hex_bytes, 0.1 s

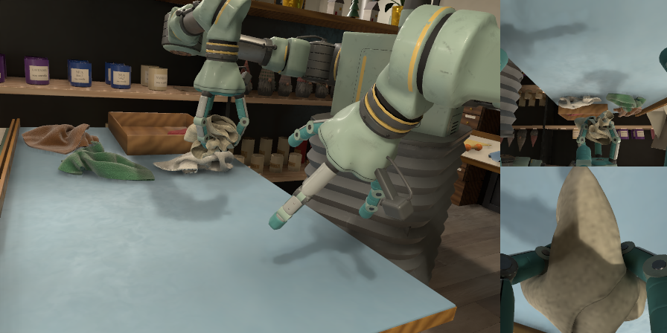R -50 170 733, 0 100 0, 49 0 -87, 35, tips 0 -28 147, 22 12 147, -21 12 146. L 106 168 494, -27 77 58, -62 32 -71, 142, tips 0 82 147, 71 -41 147, -71 -41 147. Base. Camera 320, 3 28 96, 99 -10 0

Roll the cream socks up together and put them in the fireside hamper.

800800800800800800C458008008008008008008008008008008008008008008000008008008008008008008008008007DE7CB7EA
